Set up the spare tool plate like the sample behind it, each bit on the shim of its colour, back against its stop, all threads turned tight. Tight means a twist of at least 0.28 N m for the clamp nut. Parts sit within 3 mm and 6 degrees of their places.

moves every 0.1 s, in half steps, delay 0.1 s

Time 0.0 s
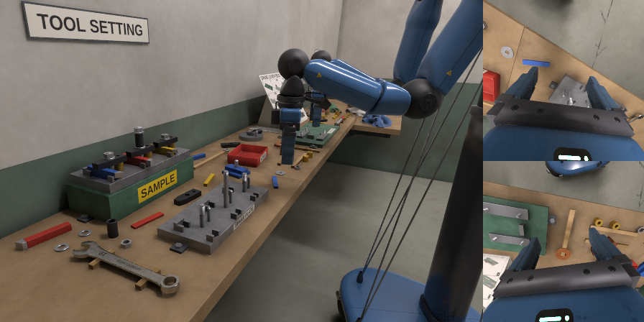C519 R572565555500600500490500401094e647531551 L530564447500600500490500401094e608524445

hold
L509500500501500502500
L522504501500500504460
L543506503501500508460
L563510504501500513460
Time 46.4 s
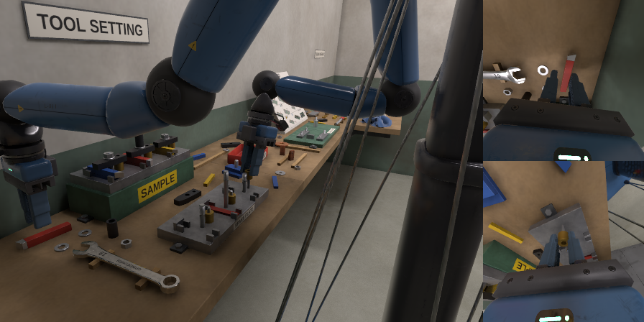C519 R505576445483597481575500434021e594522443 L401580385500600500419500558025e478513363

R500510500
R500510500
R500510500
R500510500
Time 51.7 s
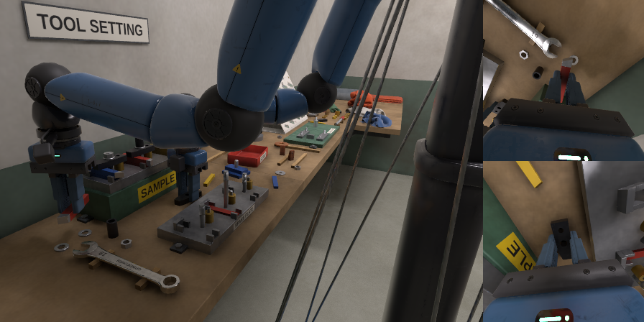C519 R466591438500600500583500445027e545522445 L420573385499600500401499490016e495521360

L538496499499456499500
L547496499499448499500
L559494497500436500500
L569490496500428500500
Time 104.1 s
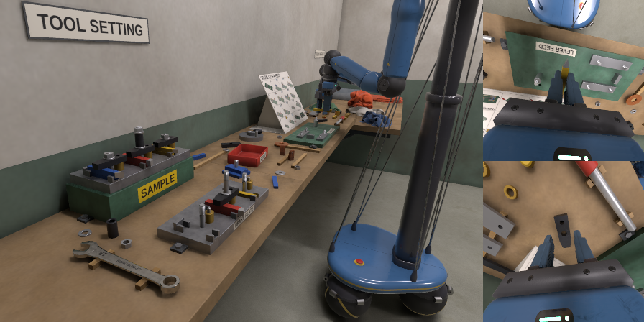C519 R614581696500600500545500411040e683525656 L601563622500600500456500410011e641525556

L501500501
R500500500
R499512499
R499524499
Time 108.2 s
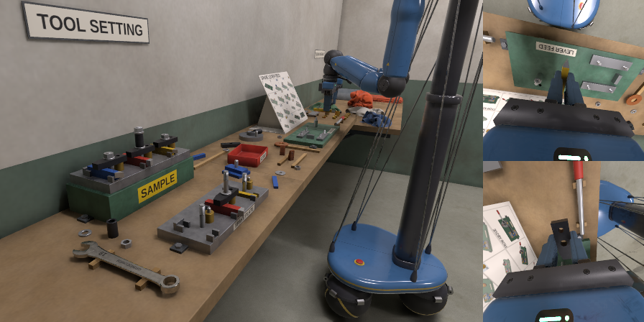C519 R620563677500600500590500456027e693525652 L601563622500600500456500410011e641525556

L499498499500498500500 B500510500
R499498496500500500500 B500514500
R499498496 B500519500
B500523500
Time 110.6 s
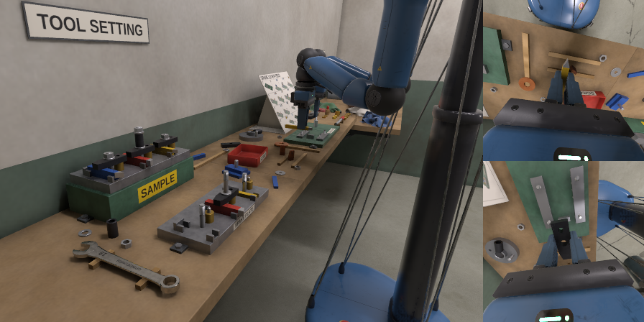C519 R572563580500600500590500456027e645525554 L553563524500600500456500410011e593525459

B500563499
B500561499
B500560500
B500559500
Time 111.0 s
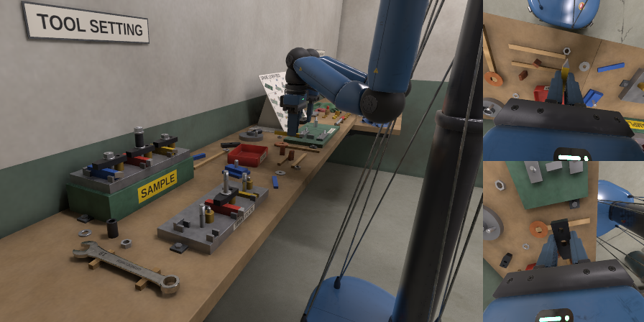C519 R560563555500600500590500456027e633525529 L541563500500600500456500410011e581525434

B500558500
B500556500
B500553500
B501551500
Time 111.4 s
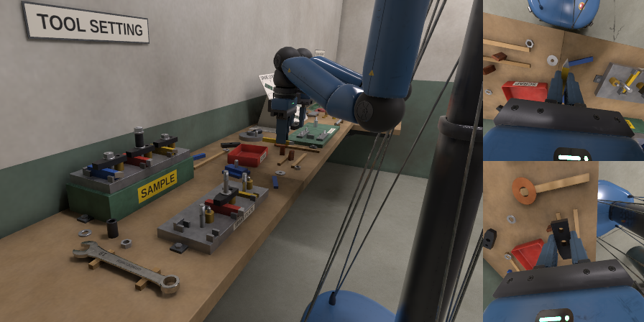C519 R549563532500600500590500456027e622525506 L529563477500600500456500410011e570525411

B501549500
B500546499
B499543499
B500540500
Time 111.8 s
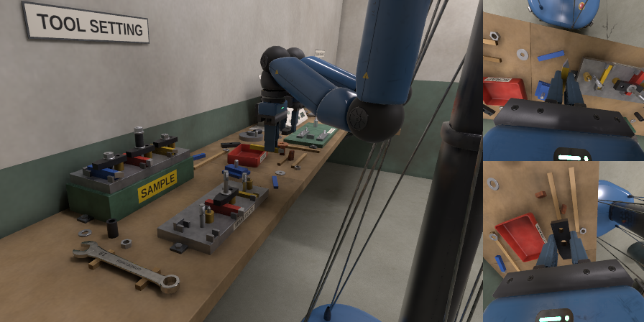C519 R539563512500600500590500456027e612525487 L519563457500600500456500410011e560525392

B500537500
B500533500
B500530500
B500526500
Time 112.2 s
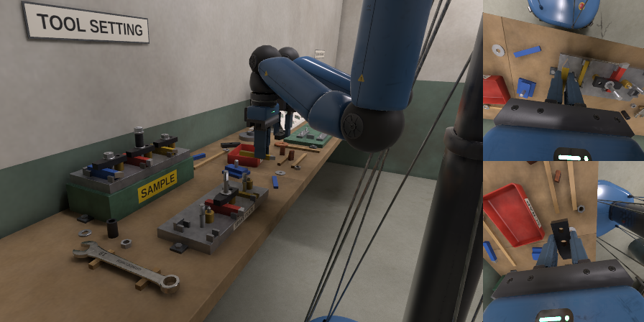C519 R532563498500600500590500455027e605525472 L512563442500600500456500410011e553525377

B500522500
B500518500
B500514500
B500510500
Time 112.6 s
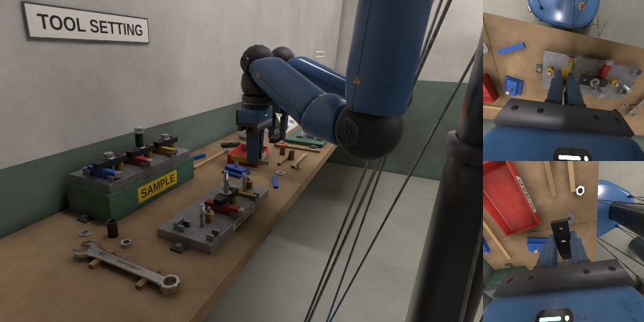C519 R527563488500600500590500456027e600525463 L508563433500600500456500410011e548525368

B500506500
hold
hold
L501500501
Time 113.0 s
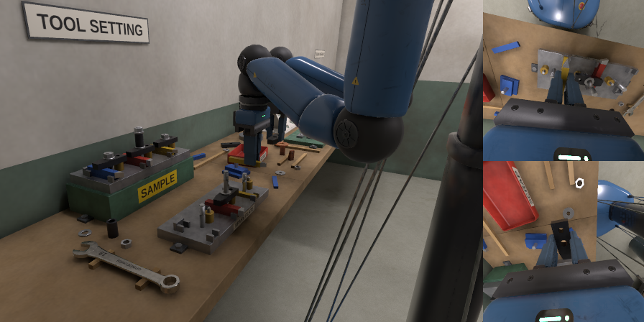C519 R526563486500600500590500455027e599525460 L506563431500600500456500410011e547525365

L500508497
L497518492
L496536490
L494552491
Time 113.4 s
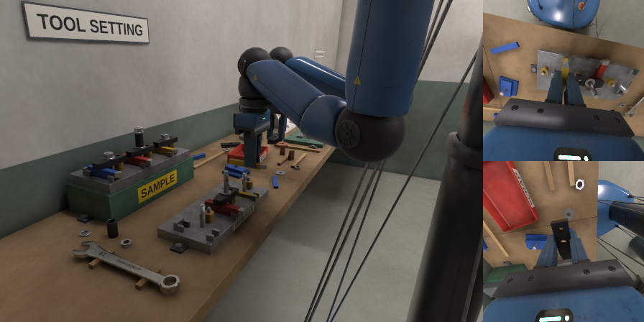C519 R526563486500600500590500455027e599525460 L506565430500600500456500410011e547525364

L497554494
L500546497
L501530501
L501518501
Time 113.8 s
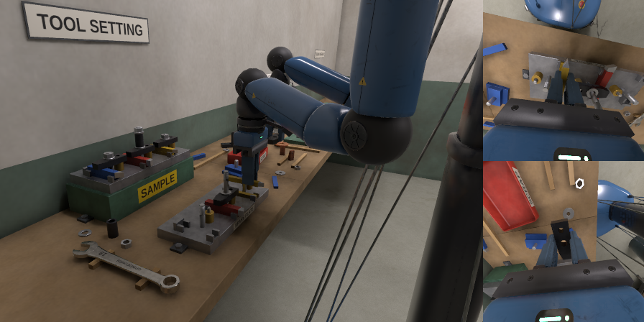C519 R526563486500600500590500456027e599525460 L506577429501600500456500410011e549525362

L500508500
hold
hold
hold
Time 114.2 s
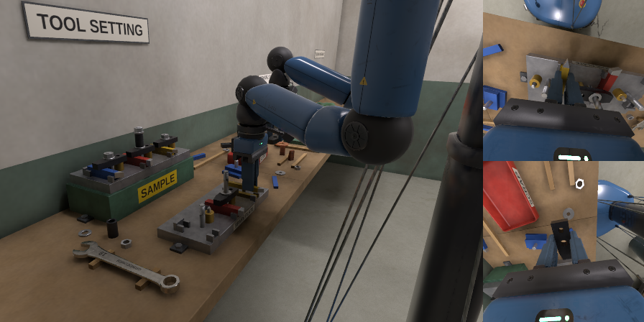C519 R526563486500600500590500455027e599525460 L506579429500600500456500410011e549525362

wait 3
L501500501
L501504504501500501500
L500508506
L500510503
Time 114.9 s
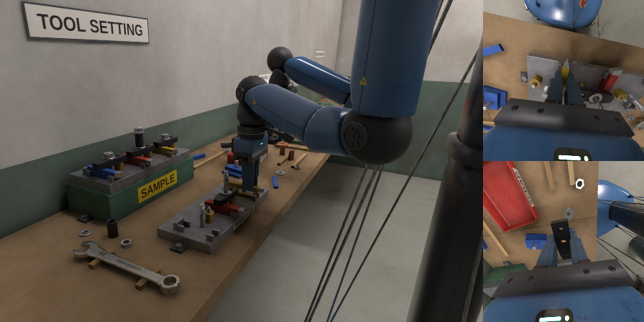C519 R526563486500600500590500455027e599525460 L506580430500600500456500410011e549525362

L500508500
L501504501
hold
L500498497
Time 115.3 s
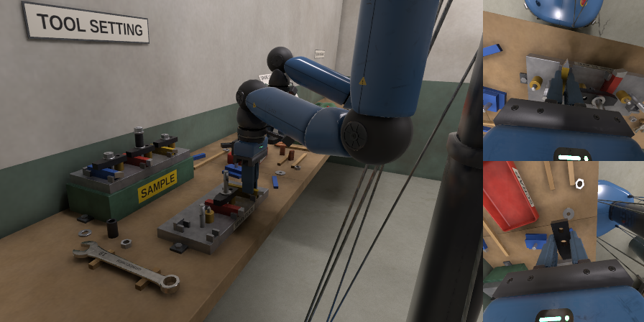C519 R526563486500600500590500456027e599525460 L506581430500600500456500410011e549525362

L499500496
L499502499
L501502501
L501502501
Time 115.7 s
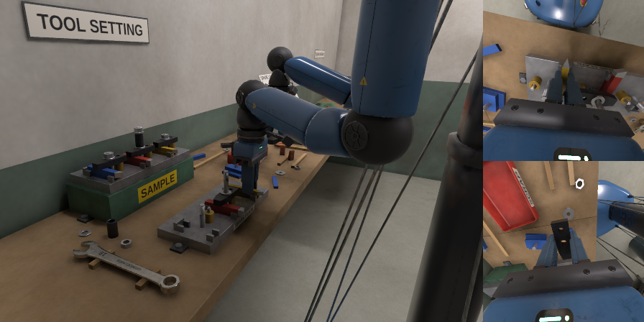C519 R526563486500600500590500455027e599525460 L505582430500600501456501410011e549525362

L497502503
L493500501
L493500501
L494500503
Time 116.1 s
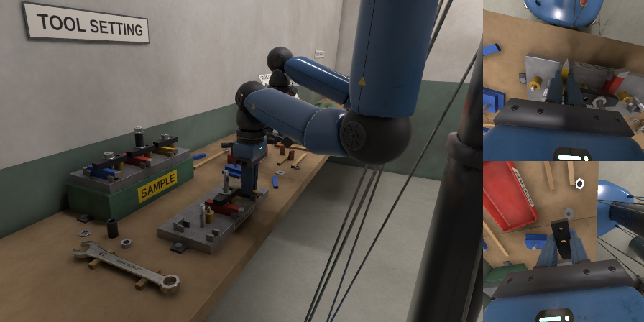C519 R526563486500600500590500455027e599525460 L505582430500600500456500410011e548525363

hold
hold
L496498501
L499500501501500501510
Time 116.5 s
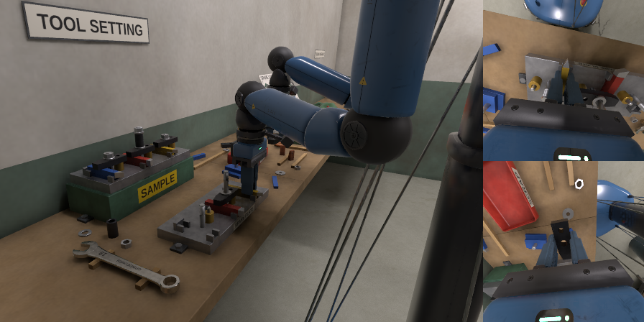C519 R527563486500600500590500456027e599525460 L505582430500600500456500410011e548525363

L499500501501500501508
hold
hold
hold
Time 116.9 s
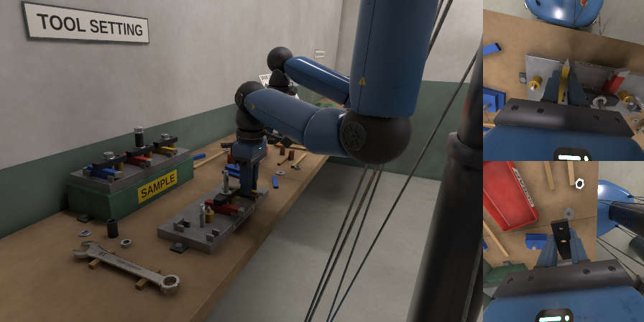C519 R526563486500600500590500455027e599525460 L505582430500600501456501410019e548525363

hold
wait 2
L501486499
L501466499
L500440500500498500500
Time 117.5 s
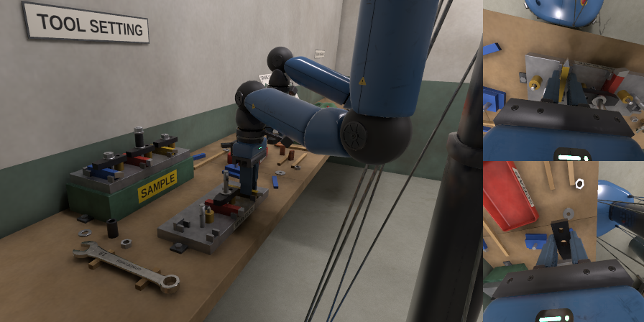C519 R526563486500600500590500455027e599525460 L505581430500600501456501410019e549525363

R500498497 L496418499
R494498486 L479414487500496503500
R485498467 L455426474500492503510
R469498440 L424454457501484507500
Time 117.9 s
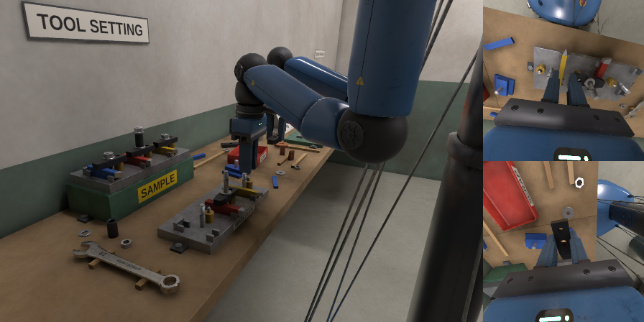C519 R526563485500600500590500455027e599525460 L503565429499600501457501410019e548525364

R455498415 L401482443503480508500
R445500394 L391504436503476511500
R441500384 L387518434501474513500
R441504384 L389524436501474513500
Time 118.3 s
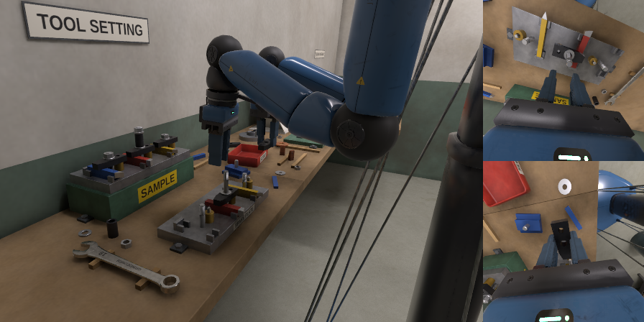C519 R517563468500600501590500456027e594525462 L484560418493600503471501404029e545525367

R445508391 L389526436501474516500
R457518411 L389526436501472516500
R469526435 L390528437500474514500
R483528463 L398532440499478513500
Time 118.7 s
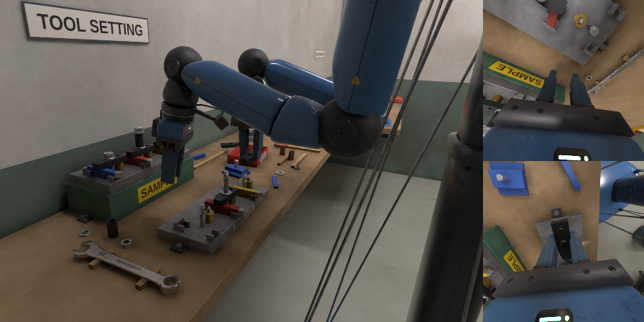C519 R505566445501600501590500456027e582524459 L459565404483598502490501400029e539525369

R493524487 L410534446499482510500
R499512499 L431538459500486508500
L451540473499490507500
L475534486
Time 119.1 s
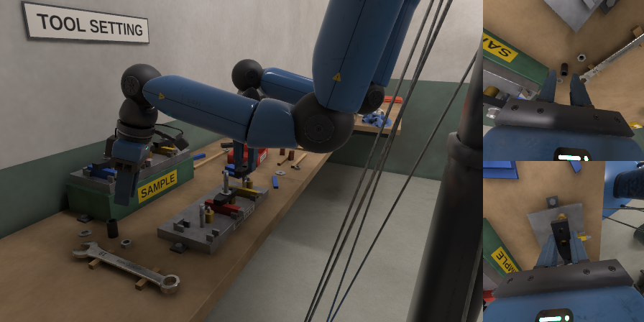C519 R503571440500600500590500455027e579524458 L439573393476597499504500400029e530524370

L492526494
hold
L500504500
hold
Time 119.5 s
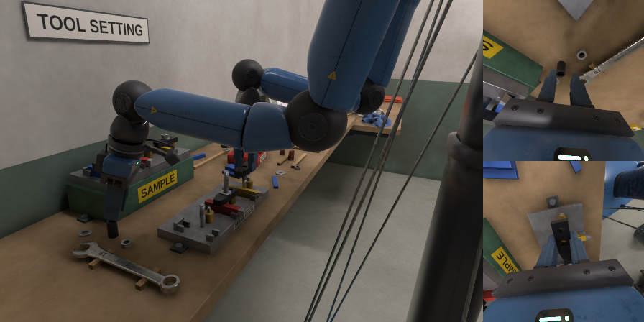C519 R503571440500600500590500455027e580524458 L436578391474597498506500400029e528523371

hold
hold
R500500500
R501502499
R501504499
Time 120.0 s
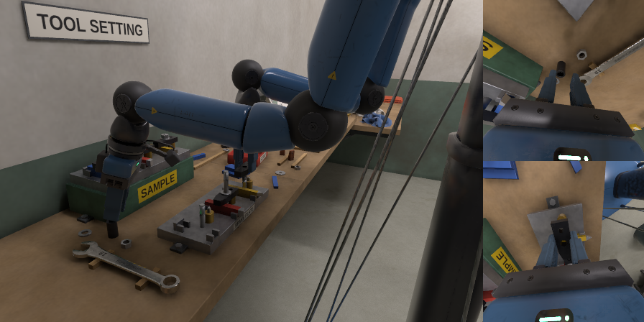C519 R503571440500600500590500455027e580524458 L436578391474597498506500400029e528523371

R500508500
R500510500
R500510500
R500510500
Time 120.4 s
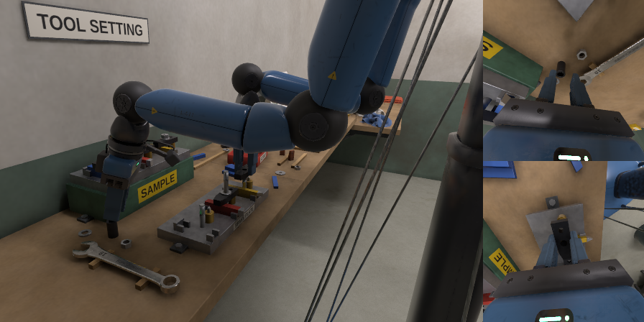C519 R503573440500600500590500455027e580524458 L436578391474597498506500400029e528523371

R501510501
R503508500
R501508499
R500510500501500499500
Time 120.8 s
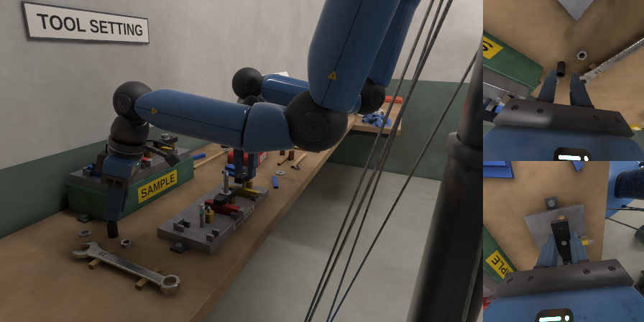C519 R503576440500600500590500455027e580524458 L436578391474597498506500400029e528523371

R500510500
R500508500
R500510500
R500510500
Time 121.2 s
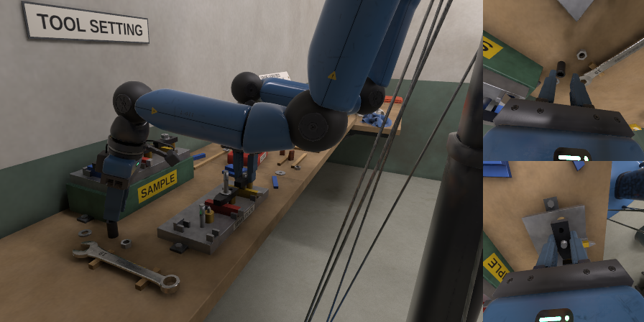C519 R503578440501600501590500455027e580524458 L436578391474597498506500400029e528523371

R501506499
hold
R501500501
hold
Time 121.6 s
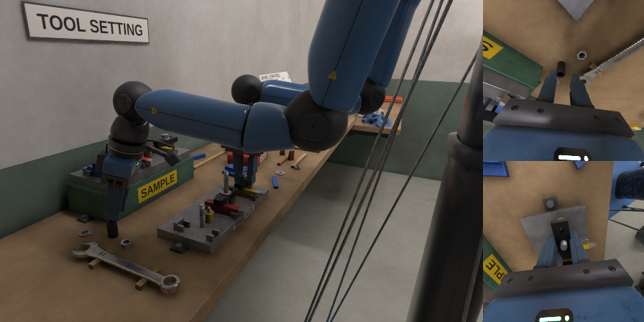C519 R503580440501600501590500455027e580524458 L436578391474597498506500400029e528523371

hold
R500502500500500500510
R500502500500500500508
hold
hold
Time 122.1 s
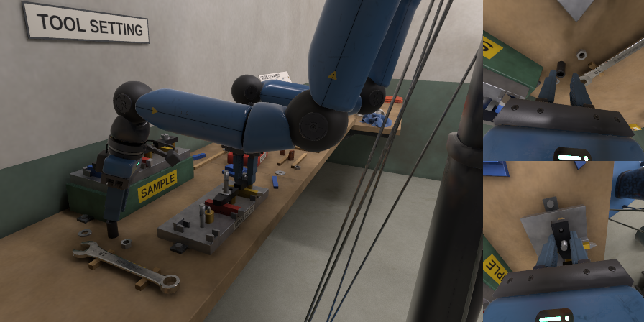C519 R503580440501600500590500455034e580524458 L436578391474597498506500400029e528523371

hold
hold
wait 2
R500484500 L496506501
R500468500 L490516504
